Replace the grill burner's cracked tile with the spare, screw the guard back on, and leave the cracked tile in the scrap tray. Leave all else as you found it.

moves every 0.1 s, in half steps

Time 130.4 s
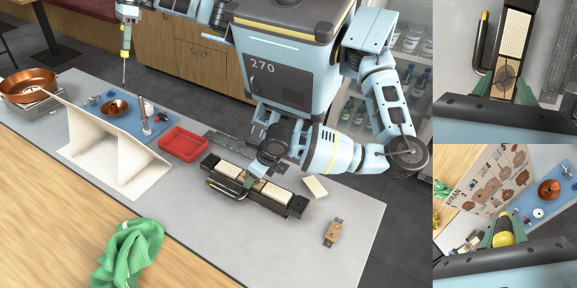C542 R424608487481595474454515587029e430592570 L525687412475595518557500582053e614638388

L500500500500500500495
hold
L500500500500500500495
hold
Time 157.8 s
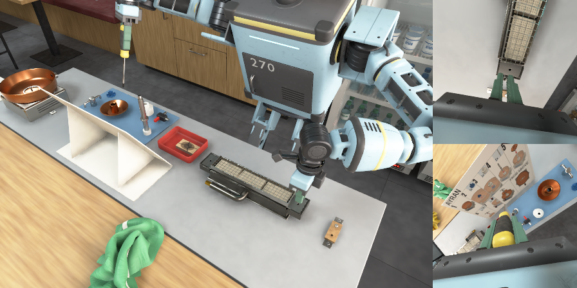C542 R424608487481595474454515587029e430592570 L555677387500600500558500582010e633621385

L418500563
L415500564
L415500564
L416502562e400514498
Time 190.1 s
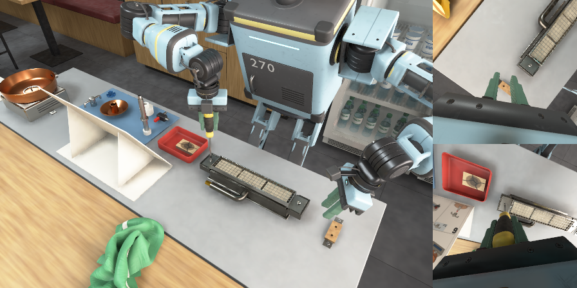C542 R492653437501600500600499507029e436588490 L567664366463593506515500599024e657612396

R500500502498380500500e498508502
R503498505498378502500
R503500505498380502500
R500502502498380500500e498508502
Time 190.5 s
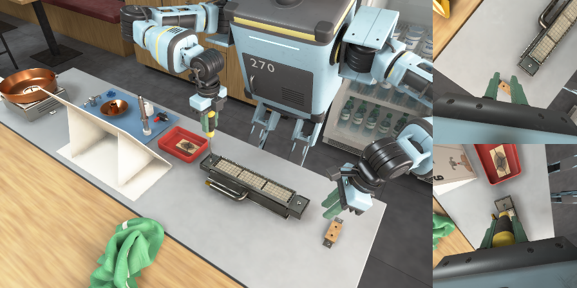C542 R493653438500600500558500582029e435591490 L567664366463593506515500599024e657612396

R498500498500382500500
R498498498500382500500e500504498
R500500502498380500500
R500500502498380500500e497504504
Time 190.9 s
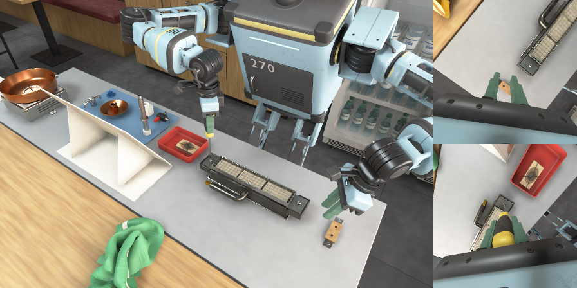C542 R493653438500600500473500596029e435592490 L567664366463593506515500599024e657612396

R498500502498382500500
R498500500498380500500
R498502502498380500500e500506500
R498498500498382500500
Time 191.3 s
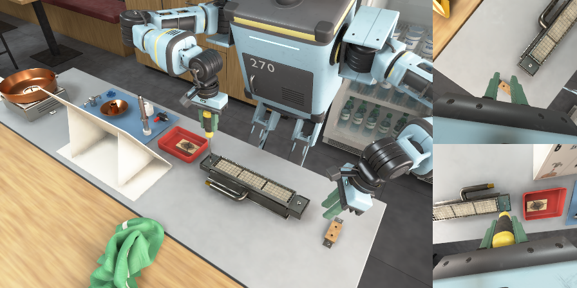C542 R492653438501600500408501540029e435593491 L567664366463593506515500599024e657612396

R498498500498384500500
R498500500498386500500e500504500
R502502500500420502500
R504500501500464502500
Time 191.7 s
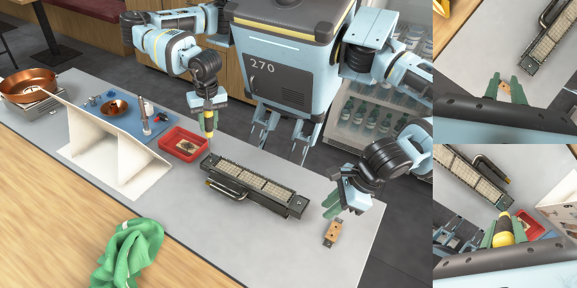C542 R492653438500600500406500465029e435594491 L567664366463593506515500599024e657612396

R502500500500492500500
hold
hold
R500504500500500500500
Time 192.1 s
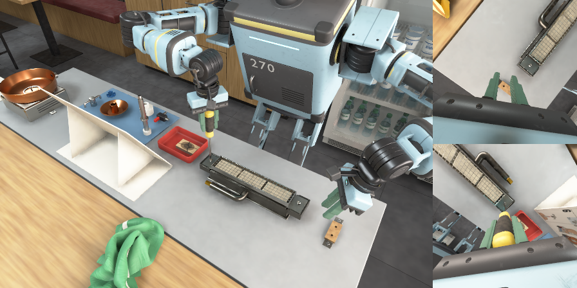C542 R492653438500600500408500462029e435594491 L567664366463593506515500599024e657612396

R500512500
R500512500500532500500
R500508502502580500500
R499508504502608500500e500498500
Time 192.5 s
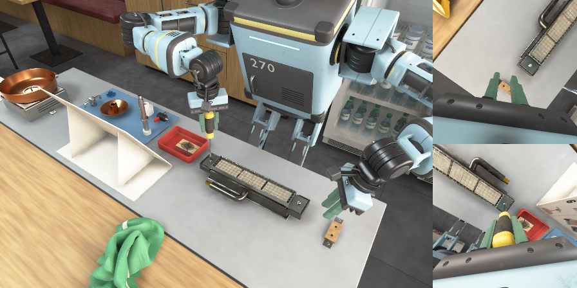C542 R492654438501600499401500487029e434595491 L567664366463593506515500599024e657612396

R500508500504618501500e503492496
R500508500504618501500
R500508500504618501500
R499508504502616500500
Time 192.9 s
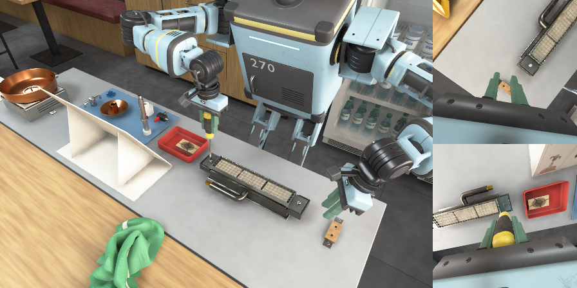C542 R493654438501600499426501567029e435594490 L567664366463593506515500599024e657612396

R499508504502620500500e500496500
R500506500504622501500e503492496
R498506502504622499500
R502506500504622501500e503494496
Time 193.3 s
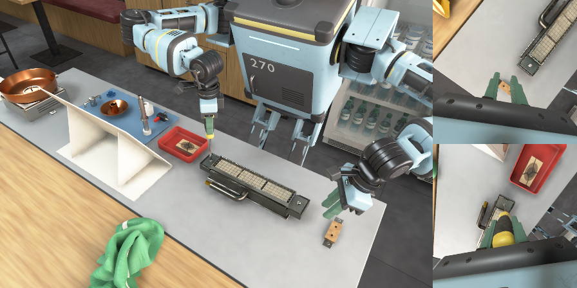C542 R493654438501600499504501600029e435593491 L567664366463593506515500599024e657612396

R502506500504622501500
R498506500504620499500
R498506502502622498500e502496498
R498506502502622498500
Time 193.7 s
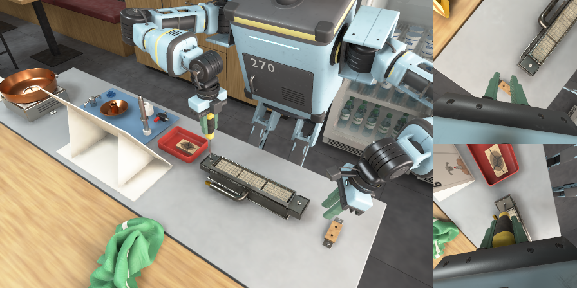C542 R493654437501600499581500559029e435592490 L567664366463593506515500599024e657612396

R502506500504620501500e503492496
R498506500504622499500
R498506502502620498500e505492497
R498506502502622498500
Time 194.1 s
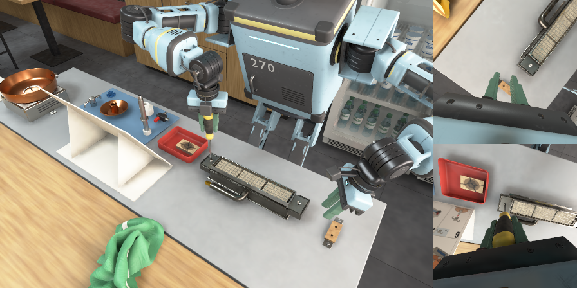C542 R492655437501600499597499476029e435590490 L567664366463593506515500599024e657612396

R502506502502622500500
R502506502502622500500e502492498
R498506502502620498500
R498502500502594498500
